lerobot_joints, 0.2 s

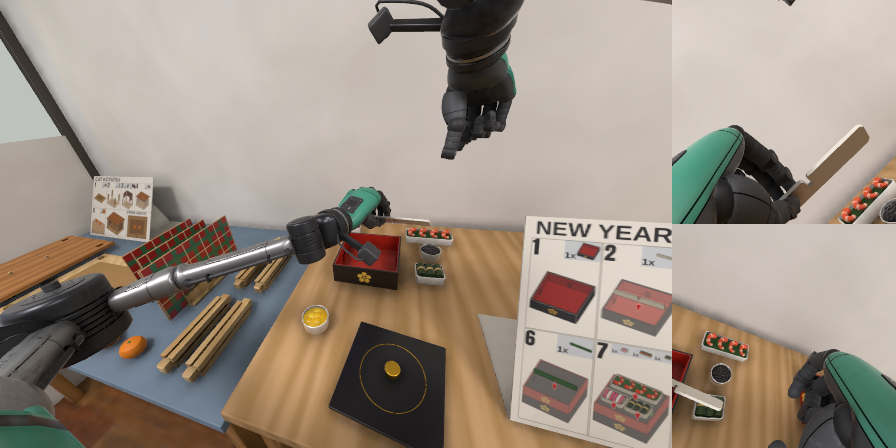R joints 127 10 -80 70 72 -102 70, 581 8 340, 1 -2 -100, 96 -26 1, 26, tips 16 18 107, 16 75 107, 6 44 74, -10 40 66, -21 39 60. L joints 72 60 -63 118 4 -37 71, 635 130 189, 72 -23 -66, -62 23 -75, 0, tips 15 -39 124, 20 -54 125, 4 -52 125, -13 -48 122, -28 -50 109. Torso joints 185. Base. Head 23 19. Camera 177 37 436, 79 37 -49, 38 -92 -8
{"right_j1.pos": 126.8, "right_j2.pos": 9.9, "right_j3.pos": -79.8, "right_j4.pos": 70.4, "right_j5.pos": 71.8, "right_j6.pos": -102.4, "right_j7.pos": 70.1, "right_grip.pos": 27, "right_thumb_x.pos": 15.7, "right_thumb_y.pos": 18.0, "right_thumb_z.pos": 106.9, "right_index_x.pos": 16.5, "right_index_y.pos": 75.2, "right_index_z.pos": 107.3, "right_middle_x.pos": 6.3, "right_middle_y.pos": 43.5, "right_middle_z.pos": 73.8, "right_ring_x.pos": -10.2, "right_ring_y.pos": 40.2, "right_ring_z.pos": 66.0, "right_little_x.pos": -21.5, "right_little_y.pos": 39.1, "right_little_z.pos": 59.5, "left_j1.pos": 71.7, "left_j2.pos": 59.8, "left_j3.pos": -63.0, "left_j4.pos": 118.2, "left_j5.pos": 4.5, "left_j6.pos": -37.2, "left_j7.pos": 70.9, "left_grip.pos": 0, "left_thumb_x.pos": 15.4, "left_thumb_y.pos": -39.3, "left_thumb_z.pos": 124.0, "left_index_x.pos": 20.4, "left_index_y.pos": -54.4, "left_index_z.pos": 125.4, "left_middle_x.pos": 3.8, "left_middle_y.pos": -51.9, "left_middle_z.pos": 125.0, "left_ring_x.pos": -12.8, "left_ring_y.pos": -48.4, "left_ring_z.pos": 121.5, "left_little_x.pos": -27.7, "left_little_y.pos": -49.9, "left_little_z.pos": 109.4, "t1.pos": 184.8, "forward.pos": 0.0, "left.pos": 0.0, "turn_left.pos": 0.0, "pan.pos": 23.0, "tilt.pos": 18.6}

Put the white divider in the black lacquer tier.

{"right_j1.pos": 126.8, "right_j2.pos": 9.9, "right_j3.pos": -79.8, "right_j4.pos": 70.4, "right_j5.pos": 71.8, "right_j6.pos": -102.4, "right_j7.pos": 70.1, "right_grip.pos": 28, "right_thumb_x.pos": 15.7, "right_thumb_y.pos": 18.0, "right_thumb_z.pos": 107.0, "right_index_x.pos": 16.5, "right_index_y.pos": 75.2, "right_index_z.pos": 107.2, "right_middle_x.pos": 6.3, "right_middle_y.pos": 43.5, "right_middle_z.pos": 73.9, "right_ring_x.pos": -10.3, "right_ring_y.pos": 40.4, "right_ring_z.pos": 65.4, "right_little_x.pos": -21.2, "right_little_y.pos": 38.9, "right_little_z.pos": 59.0, "left_j1.pos": 80.8, "left_j2.pos": 60.1, "left_j3.pos": -69.1, "left_j4.pos": 113.0, "left_j5.pos": 25.9, "left_j6.pos": -37.8, "left_j7.pos": 57.6, "left_grip.pos": 0, "left_thumb_x.pos": 15.9, "left_thumb_y.pos": -55.6, "left_thumb_z.pos": 117.7, "left_index_x.pos": 20.0, "left_index_y.pos": -44.4, "left_index_z.pos": 121.5, "left_middle_x.pos": 4.0, "left_middle_y.pos": -49.1, "left_middle_z.pos": 123.8, "left_ring_x.pos": -11.7, "left_ring_y.pos": -46.5, "left_ring_z.pos": 120.4, "left_little_x.pos": -27.5, "left_little_y.pos": -50.6, "left_little_z.pos": 109.4, "t1.pos": 184.8, "forward.pos": 0.0, "left.pos": 0.0, "turn_left.pos": 0.0, "pan.pos": 23.0, "tilt.pos": 18.6}
